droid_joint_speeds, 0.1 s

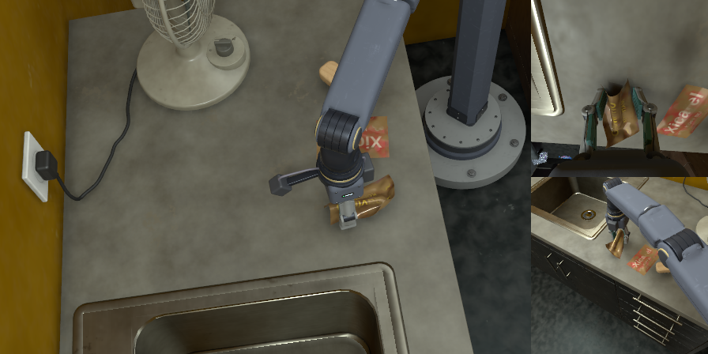R joints -17 76 -4 25 2 78 52, 708 169 15, 3 -2 -100, -59 -81 0, 43. Camera 1110 552 1171, -28 -39 -88, -63 76 -14

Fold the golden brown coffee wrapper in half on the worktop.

[0.00, 0.00, 0.00, -0.03, 0.00, 0.03, 0.01, 0.66]
